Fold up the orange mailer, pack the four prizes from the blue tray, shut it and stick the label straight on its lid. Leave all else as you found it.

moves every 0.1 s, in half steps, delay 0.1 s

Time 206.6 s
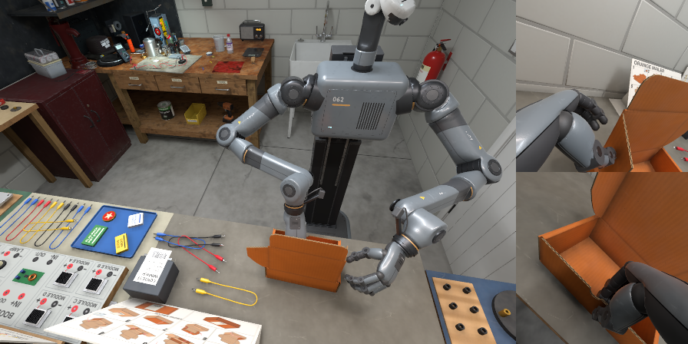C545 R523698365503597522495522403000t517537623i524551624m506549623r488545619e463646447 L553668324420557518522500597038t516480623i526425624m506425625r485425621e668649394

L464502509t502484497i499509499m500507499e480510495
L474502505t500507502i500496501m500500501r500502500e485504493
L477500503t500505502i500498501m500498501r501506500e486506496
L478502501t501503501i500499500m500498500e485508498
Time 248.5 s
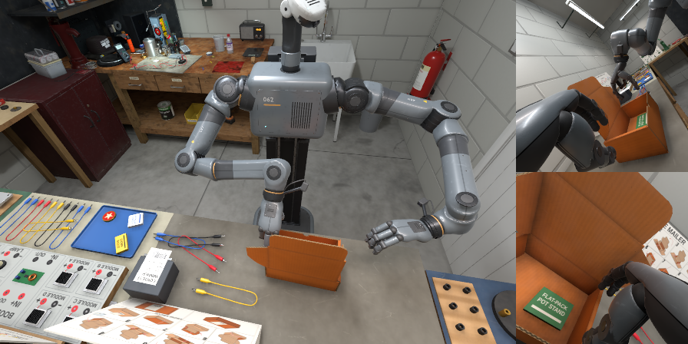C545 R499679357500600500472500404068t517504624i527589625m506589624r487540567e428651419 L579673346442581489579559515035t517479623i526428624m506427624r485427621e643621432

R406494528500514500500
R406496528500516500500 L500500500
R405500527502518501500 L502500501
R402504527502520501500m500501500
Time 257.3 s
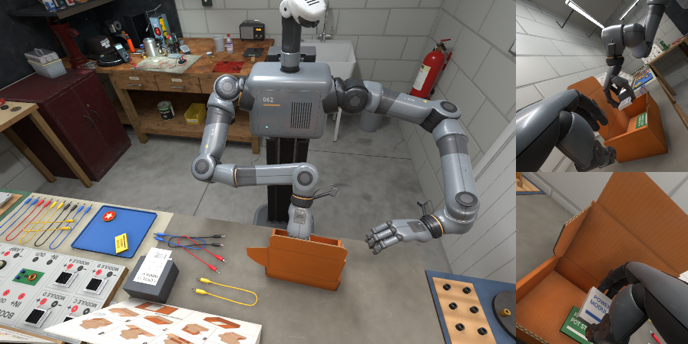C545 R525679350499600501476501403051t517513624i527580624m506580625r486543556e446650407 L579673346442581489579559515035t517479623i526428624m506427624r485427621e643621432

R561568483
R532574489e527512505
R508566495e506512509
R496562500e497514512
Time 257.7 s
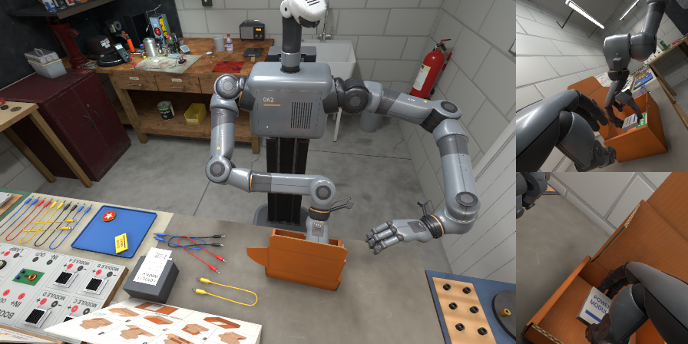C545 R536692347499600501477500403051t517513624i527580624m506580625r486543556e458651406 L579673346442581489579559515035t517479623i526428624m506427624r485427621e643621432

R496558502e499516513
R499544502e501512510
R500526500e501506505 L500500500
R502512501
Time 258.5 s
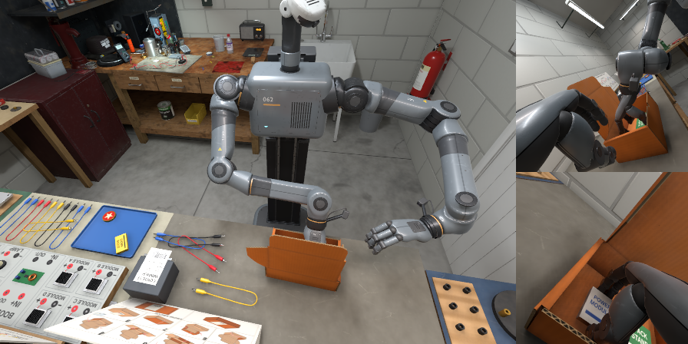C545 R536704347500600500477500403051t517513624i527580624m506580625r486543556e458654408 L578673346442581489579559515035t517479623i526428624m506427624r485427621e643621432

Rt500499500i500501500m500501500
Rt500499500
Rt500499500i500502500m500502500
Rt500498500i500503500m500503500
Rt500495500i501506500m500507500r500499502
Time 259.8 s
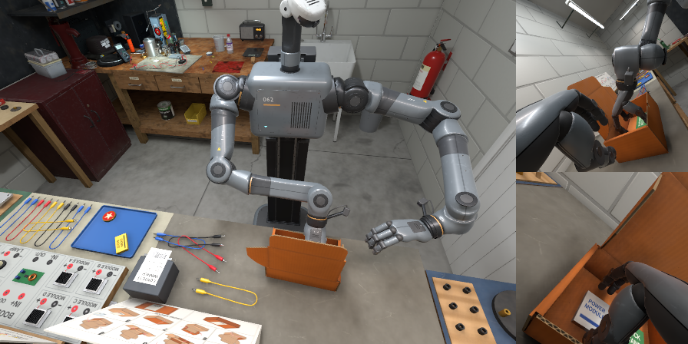C545 R536698347500600500477500403071t517504624i527589625m506593625r487541566e458653407 L579673346442581490579559515035t517479623i526428624m506427624r485427621e643621432

R488442504r500500501e486484489
R476450509e476486493
R469452509e472490497
R463456511500502500500
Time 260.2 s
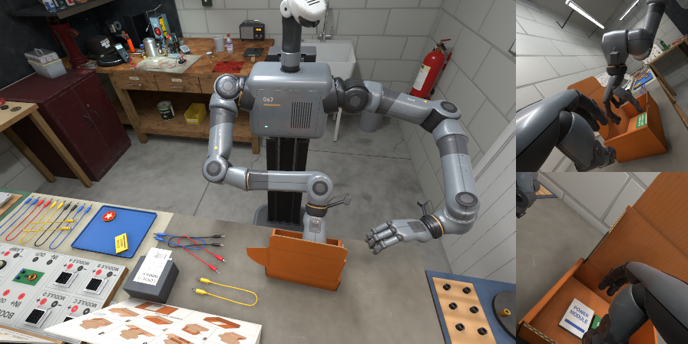C545 R534685348500600500477500403069t517504624i527589625m506590625r487540567e455650405 L579673346442581489579559515035t517479623i526428624m506427624r485427621e643621432

R443470517500504500500
R421488522502506501500
R408496524502506501500
R407496523500506500500e423502538
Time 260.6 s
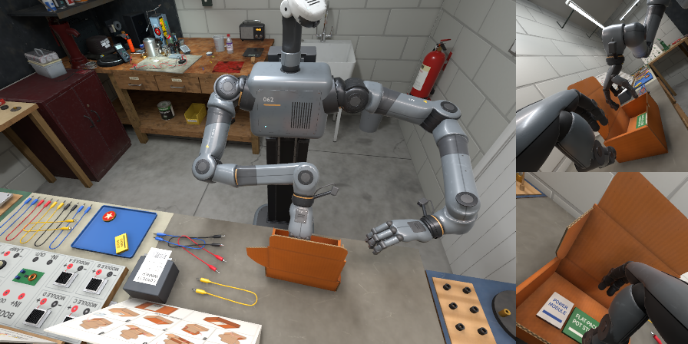C545 R521679352500600500475500403069t517504624i527589625m506590625r487540567e444650409 L579673346442581489579559515035t517479623i526428624m506427624r485427621e643621432

R408496524500508500500e424498541
R410498525502508501500e428496545
R411498523502508501500e431494552
R411496523502506501500e432490555
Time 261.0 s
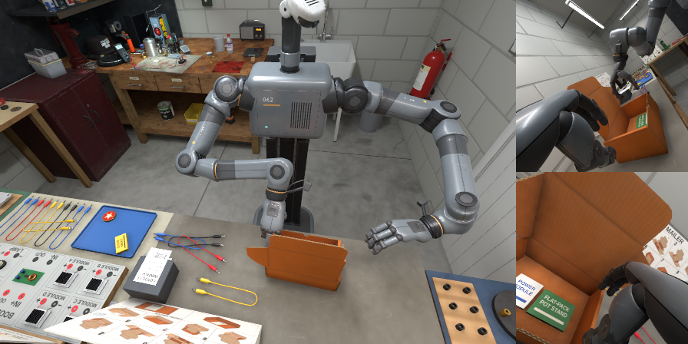C545 R501678357500600500470500405069t517504624i527589625m506590625r487540567e428651418 L578673346442581490579559515035t517479623i526428624m506427624r485427621e643621432

R408496524502506501500e434484558
R407498523500508500500e436480564
R405502522500514500500t500501500m500499500e441476567
R400504522502518501500t500502500i500499500m500498500
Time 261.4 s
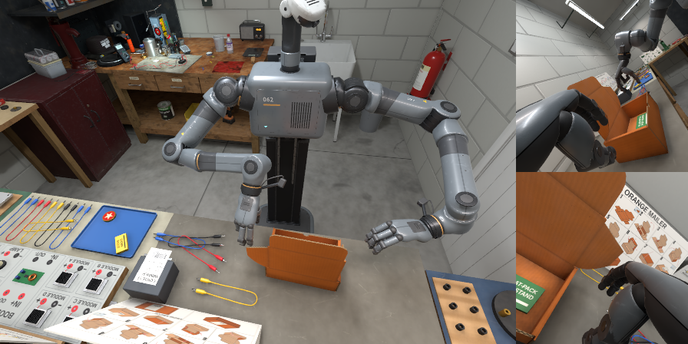C545 R481677362501600500465500406069t517504624i527589625m506590625r487540567e413647431 L578673346442581489579559515035t517479623i526428624m506427624r485427621e643621432

R398506518501518503500t500504500i500497500r500500499
R398508518499520502500t500502500i500498500r500500499
R398506518500520500500t500504500i500498500m500498500
R397506520500520500500t500501500m500499500r500500501e461446568
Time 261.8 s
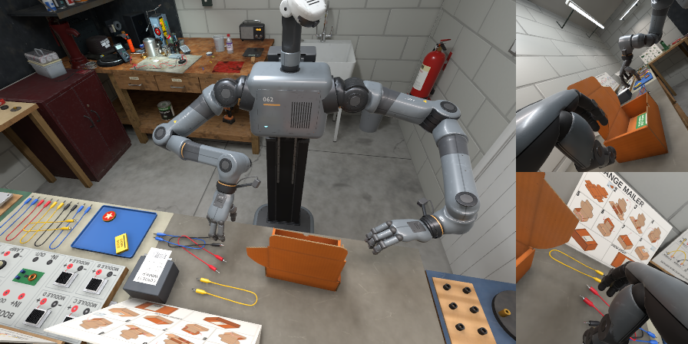C545 R459679366500600500452500412064t517506624i527587625m506588625r487540566e402641447 L579673346442581489579559515035t517479623i526428624m506427624r485427621e643621432

R397506520500520500500r500500501
R397506520502520501500m500499500
R400506519501520503500
R400506519499520502500
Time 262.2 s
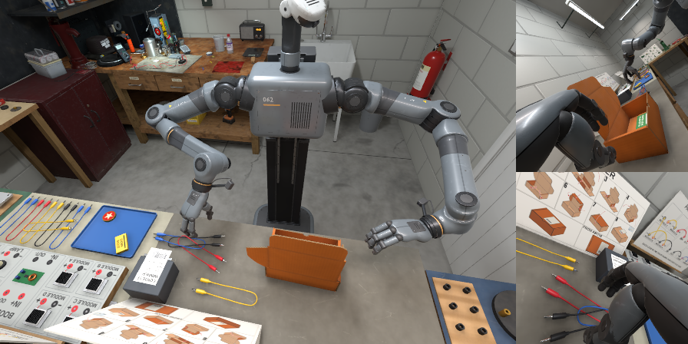C545 R437680371501600500440501420062t517508624i527586625m506587625r487540567e394629462 L578673346442581489579559515035t517479623i526428624m506427624r485427621e643621432

R397506520500520500500i500499500m500499500e489434549
R397506520500520500500e493432538
R397506520499520502500t500504500i500498500m500498500r500500499
R397506520501518503500t500502500r500500499
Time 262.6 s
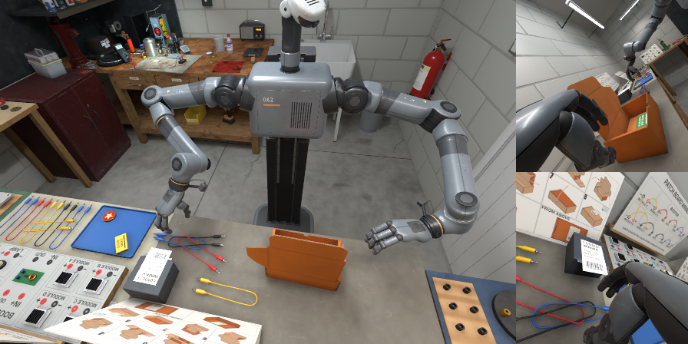C545 R415681375501600500429501430062t517508624i527586625m506586625r487540567e392615473 L578673346442581489579559515035t517479623i526428624m506427624r485427621e643621432

R397506520502518501500t500504500i500497500m500498500
R398506518500520500500t499500500i500499500m500499500r500500501
R397506520499520502500r500500501
R401508517499520502500t500499500e504500512
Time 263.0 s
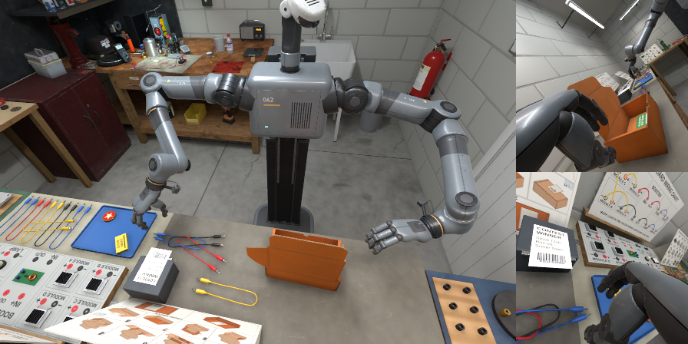C545 R392683379501600500419501441056t517511624i527583625m506584625r487540566e393607479 L579673346442581489579559515035t517479623i526428624m506427624r485427621e643621432

R414516499500516500500e498502492
R428522480502510501500
R438526467501508503500
R440526464499508502500
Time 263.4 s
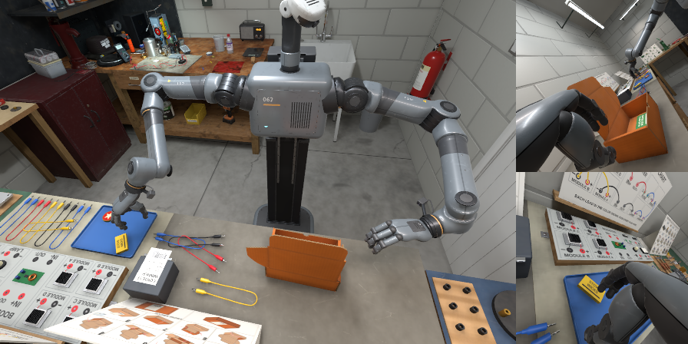C545 R373686379501600500413501450057t517510624i527583625m506584625r487540567e392608478 L578673346442581489579559515035t517479623i526428624m506427624r485427621e643621432

R440528468499508502500
R444526473499506502500
R466516482
hold
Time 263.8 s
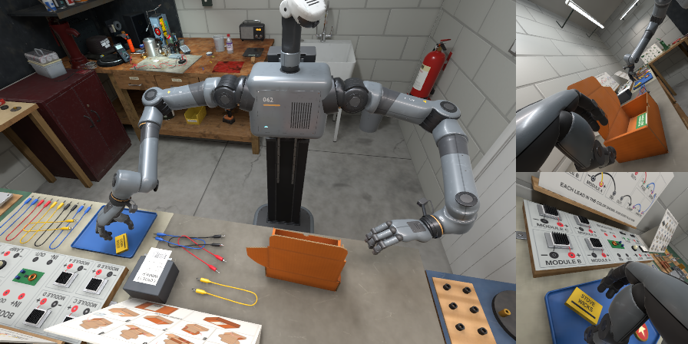C545 R360692372501600500411501455057t517510624i527583625m506584625r487540567e392620471 L578673346442581489579559515035t517479623i526428624m506427624r485427621e643621432

L502500501
hold
hold
hold
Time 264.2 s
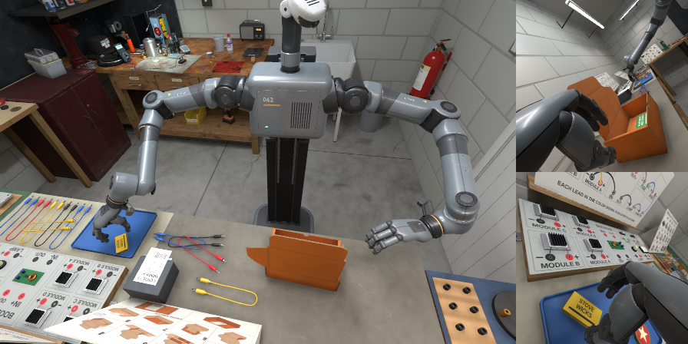C545 R359692371500600500410500455057t517510624i527583625m506584625r487540567e393621471 L579673346442581489579559515035t517479623i526428624m506427624r485427621e643621432

R499534497 L498500499
R501564494500498500500
R503560495
R502538497500498500500
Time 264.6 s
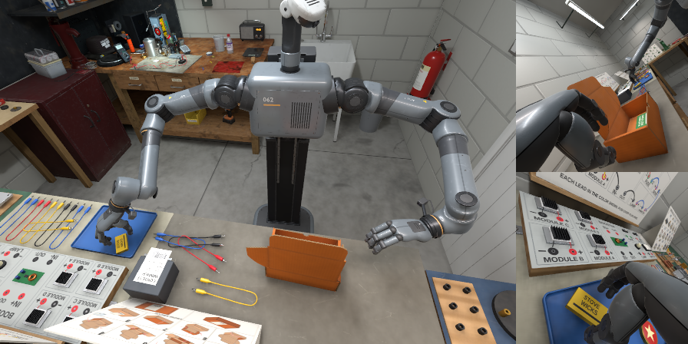C545 R359697371500600500411500455057t517510624i527583625m506584625r487540567e394626469 L579673346442581489579559515035t517479623i526428624m506427624r485427621e643621432

R502520501
hold
R502504501 L502500501
Rt500503500i500497500m500497500
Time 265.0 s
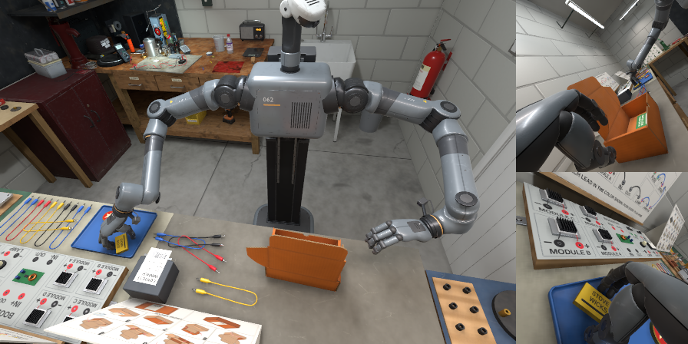C545 R359704370500600500411500454057t517510624i527584625m506584624r487540567e395629469 L579673346442581489579559515035t517479623i526428624m506427624r485427621e643621432

Rt500508500i499491500m500491500
Rt500512500i499488500m500488500
Rt500511500i499488500m500488500
Rt500511500i499488500m500488500
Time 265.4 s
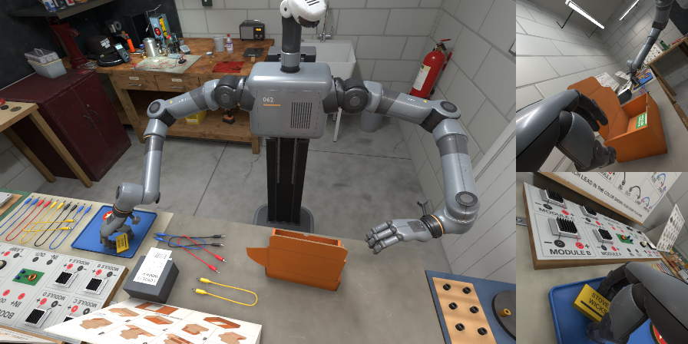C545 R359704370500600500411500454041t517517624i526575625m506575624r487540567e395629468 L579673346442581489579559515035t517479623i526428624m506427624r485427621e643621432

Rt500503500i500498500m500495500
Rt501504499i500498499m500499499r500500499
Rt501511498i500497499m500498498r500500497 L497500498
Rt501516496i500494498m500495497
R499504502m500494498r500500497
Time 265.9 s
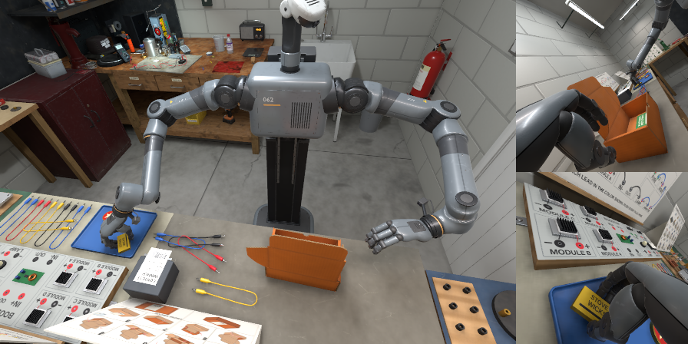C545 R359704370500600500411500454036t517518624i526571625m506571624r487540566e395629468 L579673346442581489579559515035t517479623i526428624m506427624r485427621e643621432

Rt501516497i499491498m500491498r500500497
Rr500500497
Rr500500497
R501502503
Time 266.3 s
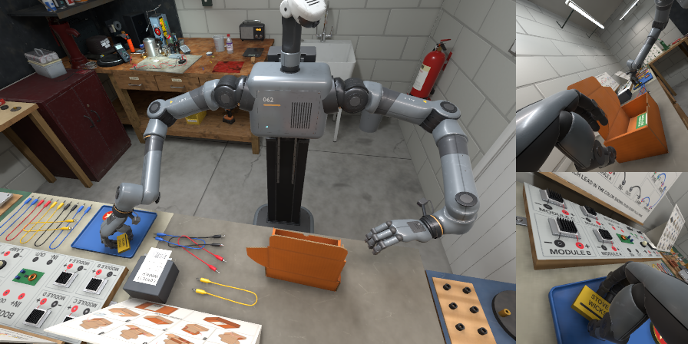C545 R359704370500600500411500454034t516520623i526571624m506571624r487540562e395629468 L578673346442581489579559515035t517479623i526428624m506427624r485427621e643621432

R501490503m500492498r500500497
R499472502
R498438499e490456505
R504416505r500501498e487434513
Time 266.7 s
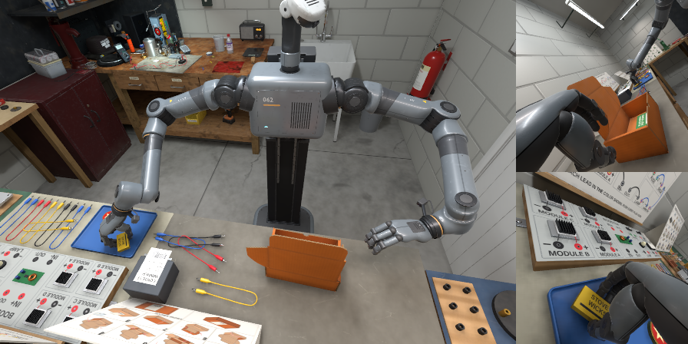C545 R359701370500600500411500454034t516519623i526570624m506570625r487540559e394628469 L578673346442581489579559515035t517479623i526428624m506427624r485427621e643621432

R535426523500496500500
R570452542500492500500 L503500502
R586466552501490498500t502516497r500502499
R590472548501486498500e506456548 Le501498498
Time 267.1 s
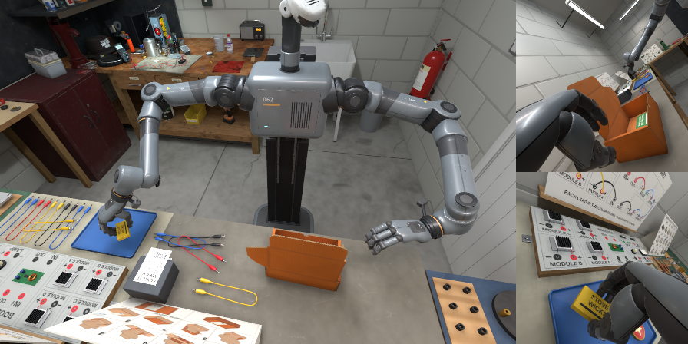C545 R366687375500600499412499452034t516519623i526570624m506570625r487541557e392612475 L578673346442581490579559515035t517479623i526428624m506427624r485427621e643621432

R597482521501484498500
R600490497501484498500
R603494480501482498500
R604496479503480499500e494496468
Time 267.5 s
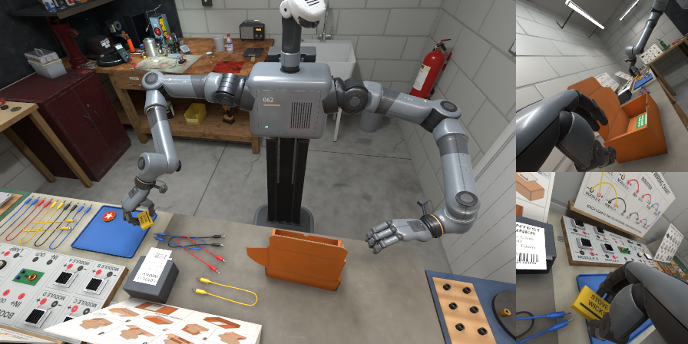C545 R387682380500600499418500442034t517519623i526570624m506570625r486543556e393607481 L579673346442581489579559515035t517479623i526428624m506427624r485427621e643620432

R603494480500480500500e496512467 L500500500
R604494483500480500500
R604496483501480498500
R603494480499480497500
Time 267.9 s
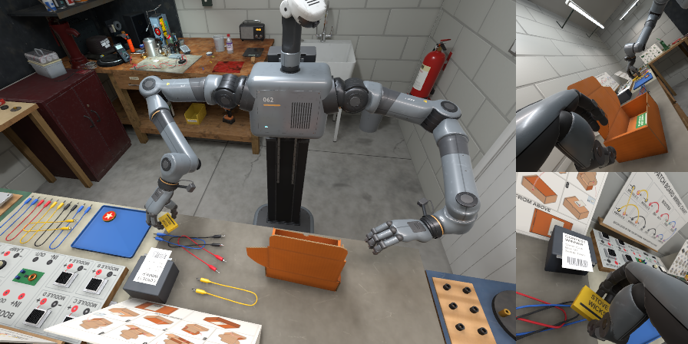C545 R410681376499600500428500431034t517519623i526570624m506570625r486543556e392610474 L579673346442581489579559515035t517479623i526428624m506427624r485427621e643620432

R604496479499482497500 L498500499
R604496479500482500500
R605494481500480500500
R605494481501480498500e522556436
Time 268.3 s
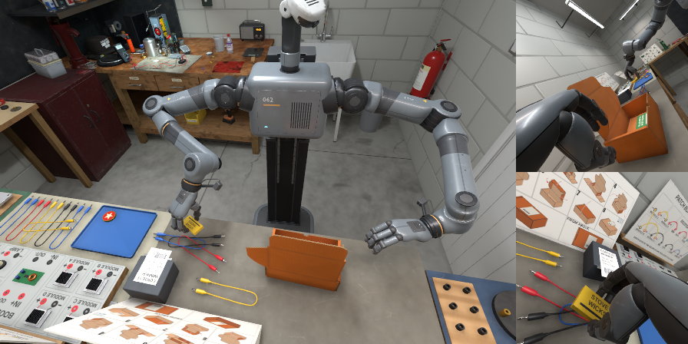C545 R432680371500600500438500421034t517519623i526570624m506570625r486543556e394626465 L578673346442581489580559515035t517479623i526428624m506427624r485427621e643620432

R605494481499480497500e531552430 L502500501
R603494480498480499500e533548429
R603496480500480500500
R603496480501482498500
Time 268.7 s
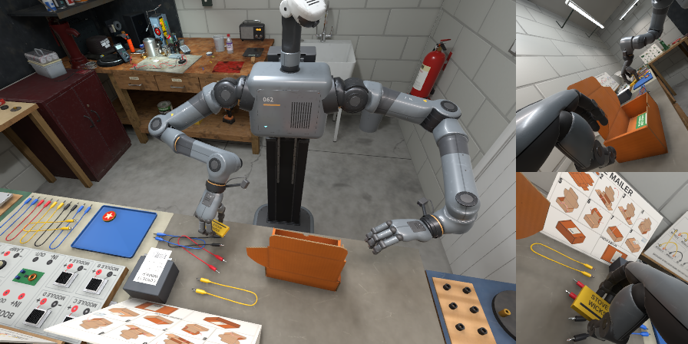C545 R455679367500600500451500413034t517519623i526570624m506570625r486543556e399638450 L579673346442581489579559515035t517479623i526428624m506427624r485427621e643620432

R605494481501482498500 L500500500
R603494480498480499500e552524426
R597498479498484499500e549508427
R592502476501488498500e553508432
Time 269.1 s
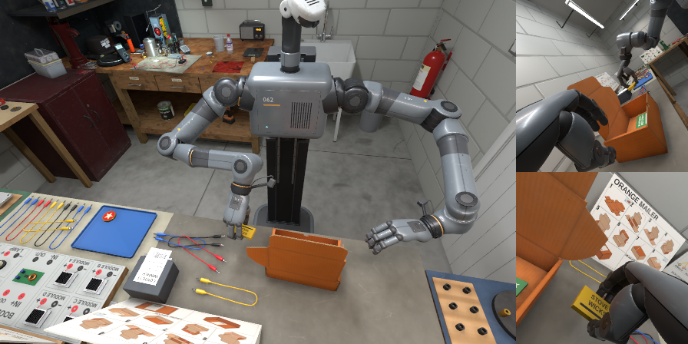C545 R478678363500600500463500407034t517519623i526570624m506570625r486543556e410646434 L579673346442581489579559515035t517479623i526428624m506427624r485427621e643620432

R588504474501488498500e561512438 L498500499
R588506474500488500500e564512445
R590504475498488499500e566508449
R587508476499490497500e567506454
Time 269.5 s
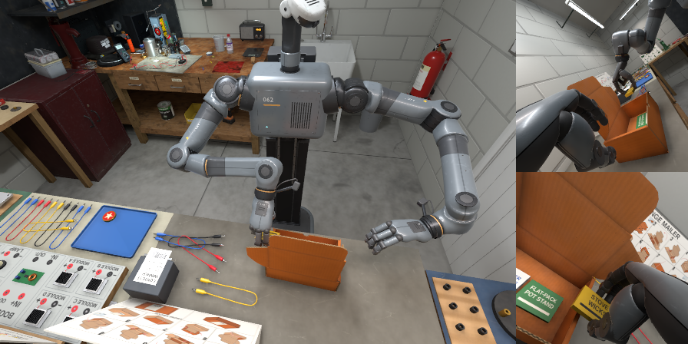C545 R497679357499600501472501404034t517519623i526570624m506570625r486543556e423648419 L578673346442581489579559515035t517479623i526428624m506427624r485427621e643620432

R576538478499494497500e561512469
R562572482e551518484
R534590490e534532509
R511588497e516534524
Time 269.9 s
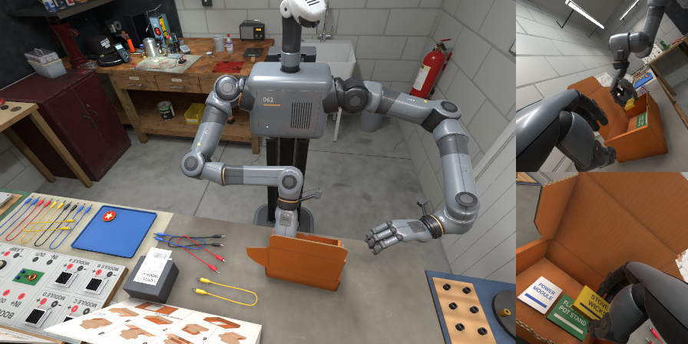C545 R515687352500600501477501403034t517519623i526570624m506570625r486543556e437651412 L579673346442581489579559515035t517479623i526428624m506427624r485427621e643620432

R499564502
R496536502
hold
R499504502
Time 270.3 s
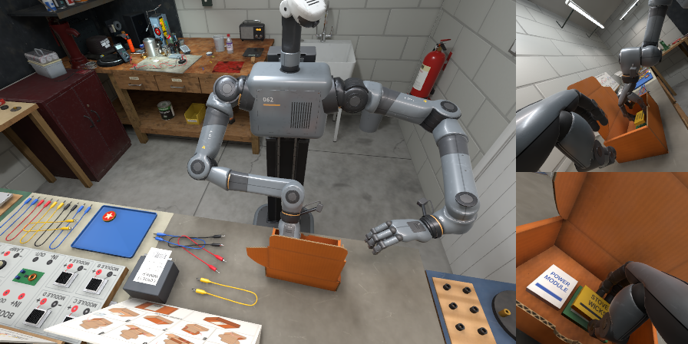C545 R516701352501600500477500403034t517519623i526570624m506570625r486543556e439656415 L578673346442581489579559515035t517479623i526428624m506427624r485427621e643620432

R500500500 L502500501
hold
R500500500499500502500
hold
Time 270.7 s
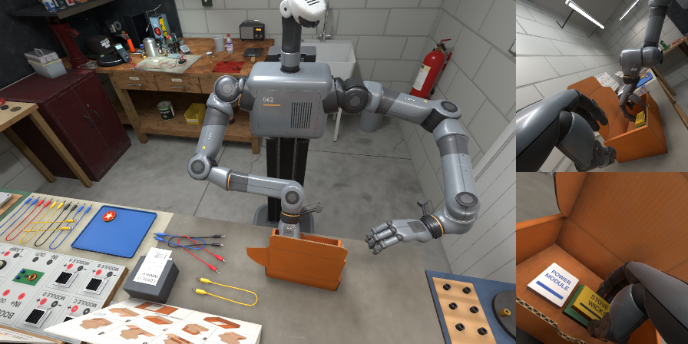C545 R516702352501600500477500403034t517519623i526570624m506570625r486543556e439656416 L579673346442581489579559515035t517479623i526428624m506427624r485427621e643620432

Rt501508499i500496500m500496499
Rt501500500i500499500m500499500
Rt500499500i500501500m500501500
Rt500499500i500502500m500502500
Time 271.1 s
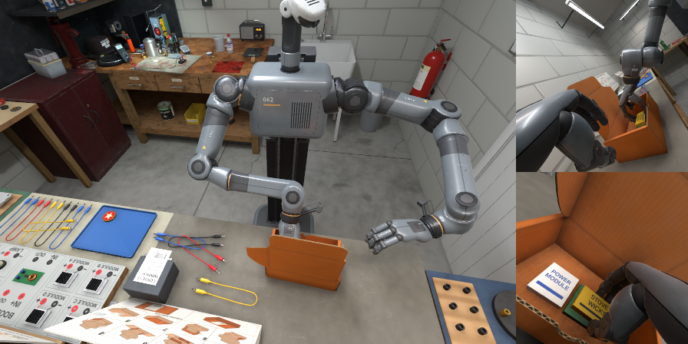C545 R516702352500600500477500403036t517518623i526571625m506570625r486543556e439656416 L579673346442581489579559515035t517479623i526428624m506427624r485427621e643620432

Rt500499500i500502500m500503500
Rt500498500i500503500m500503500
Rt500493500i501508500m500509500r500498504
Rt500495500r500497506
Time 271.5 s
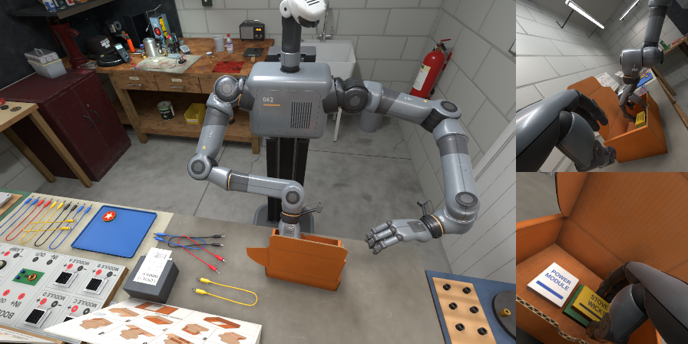C545 R516702352500600500477500403040t517516624i526573625m506573625r486543556e439656416 L579673346442581489579559515035t517479623i526428624m506427624r485427621e643620432

Rt500497500r500498507
Ri500502500r500499506
Ri500501500r500500504
Rr500500503
